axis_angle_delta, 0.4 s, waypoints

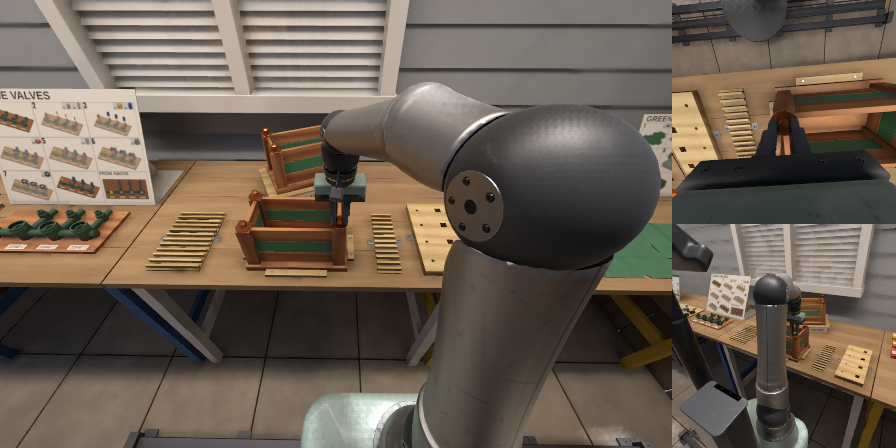R 466 146 1015, 0 0 -100, 0 100 0, 19. Base. Camera 14 151 1446, 71 1 -71, 1 -100 0

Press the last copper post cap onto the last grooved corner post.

position: 0.0 0.0 -1.9; rotation: -0.31 0.94 -0.14 0.2; gripper: 0.0
base: 0.0 0.0 0.0
